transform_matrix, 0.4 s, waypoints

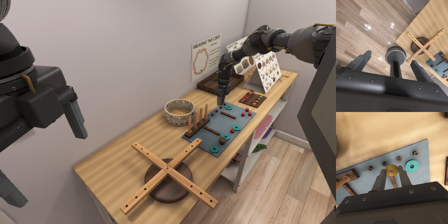R 348 -731 876, 0 -1 -100, -54 -84 1, 34. L 587 235 1352, 0 0 -100, 0 -100 0, 110. Camera 367 357 1552, 25 -78 -58, -96 -28 -5
right matrix: 0.840 -0.542 0.002 0.348 -0.542 -0.840 -0.011 -0.731 0.008 0.008 -1.000 0.876; gripper: 0.034
left matrix: 1.000 0.000 -0.001 0.587 0.000 -1.000 0.001 0.235 -0.001 -0.001 -1.000 1.352; gripper: 0.110

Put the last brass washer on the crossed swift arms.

right matrix: 0.907 -0.420 -0.001 0.372 -0.420 -0.907 -0.005 -0.581 0.001 0.005 -1.000 0.898; gripper: 0.024
left matrix: 1.000 0.000 -0.001 0.587 0.000 -1.000 0.000 0.236 -0.001 0.000 -1.000 1.352
